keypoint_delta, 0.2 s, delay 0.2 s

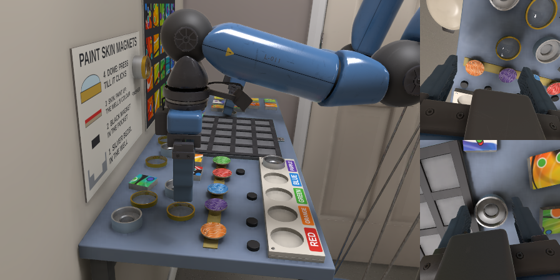R 77 333 1155, -25 97 2, 9 0 100, 63. L -30 269 513, 0 100 0, -1 0 100, 94. Base. Camera 362, 1 36 93, 100 -4 0

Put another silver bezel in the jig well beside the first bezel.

R501503500501501518498500480 L500500500 B500500500
